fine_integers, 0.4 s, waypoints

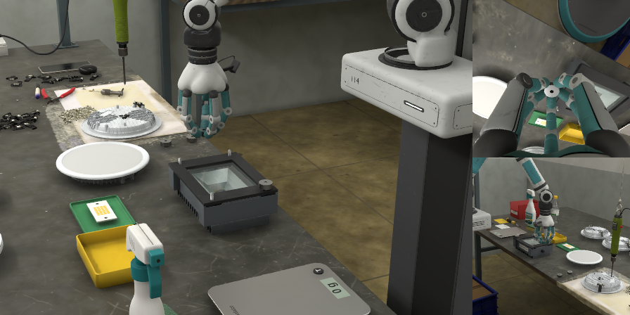R 425 -225 118, 1 0 -100, 55 83 1, 20, tips 0 -18 146, 18 -6 146, 12 15 146, -10 14 146, -16 -5 146. Camera 1080 1187 716, -42 -82 -39, -89 46 0
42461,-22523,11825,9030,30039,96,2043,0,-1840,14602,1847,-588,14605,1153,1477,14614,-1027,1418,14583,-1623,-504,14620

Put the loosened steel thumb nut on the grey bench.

37935,-25299,10304,20149,24112,73,551,0,-1057,14202,458,-234,13898,347,375,13907,-329,534,13960,-441,-172,13930
